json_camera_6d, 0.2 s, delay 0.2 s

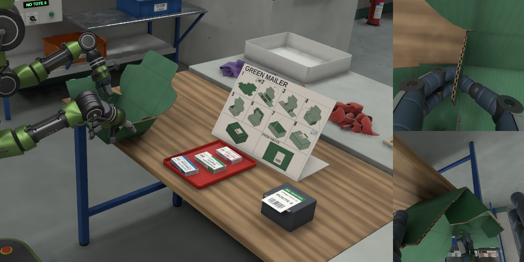R -291 3 1851, -15 38 91, -98 8 -20, 126, tips 0 -75 145, 12 74 147, -12 73 146. L -361 -136 2162, 8 75 65, 60 48 -63, 0, tips 0 7 144, 12 -6 146, -12 -7 146. Base. Camera 1748, 7 -88 -46
{"right": {"position": [-0.291, 0.003, 1.851], "rotation": [0.149, 0.922, -0.357, -0.977, 0.081, -0.198], "gripper": 0.126, "thumb": [0.000, -0.075, 0.145], "index": [0.012, 0.074, 0.147], "middle": [-0.012, 0.073, 0.146]}, "left": {"position": [-0.361, -0.136, 2.162], "rotation": [0.794, -0.445, 0.414, 0.603, 0.484, -0.635], "gripper": 0.000, "thumb": [0.000, 0.007, 0.144], "index": [0.012, -0.006, 0.146], "middle": [-0.012, -0.007, 0.146]}, "base": [0.000, 0.000, 0.000]}

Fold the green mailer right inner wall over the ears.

{"right": {"position": [-0.322, -0.028, 1.898], "rotation": [0.431, 0.742, -0.514, -0.881, 0.469, -0.062], "gripper": 0.126, "thumb": [0.000, -0.074, 0.145], "index": [0.012, 0.073, 0.146], "middle": [-0.012, 0.074, 0.146]}, "left": {"position": [-0.383, -0.113, 2.151], "rotation": [0.707, -0.671, 0.223, 0.606, 0.412, -0.680], "gripper": 0.000, "thumb": [0.000, -0.020, 0.126], "index": [0.012, 0.022, 0.130], "middle": [-0.012, 0.015, 0.133]}, "base": [0.000, 0.000, 0.000]}
